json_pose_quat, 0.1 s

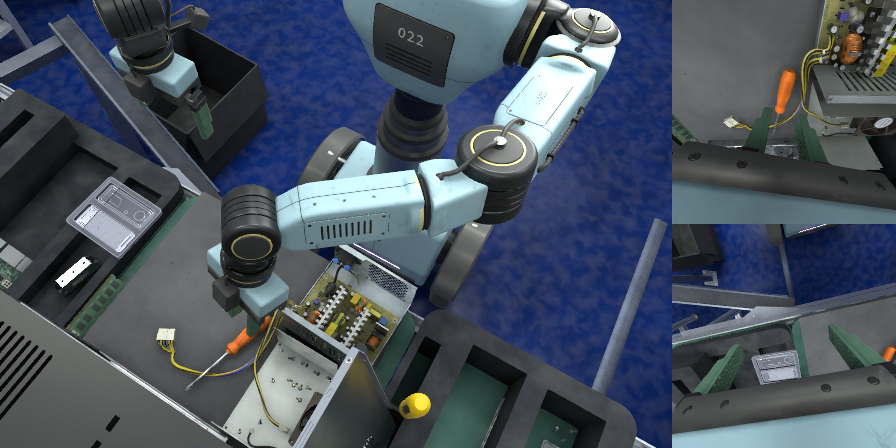R 415 -249 968, 0 0 -100, 0 100 0, 110. L 610 4 876, 30 -1 -96, 26 96 7, 31. Camera 740 235 1633, -39 -23 -89, -51 86 0
{"right": {"position": [0.415, -0.249, 0.968], "rotation": [0.000, 0.001, 1.000, 0.000], "gripper": 0.110}, "left": {"position": [0.610, 0.004, 0.876], "rotation": [0.149, 0.134, 0.980, 0.016], "gripper": 0.031}}

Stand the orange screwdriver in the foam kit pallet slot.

{"left": {"position": [0.611, 0.004, 0.865]}}
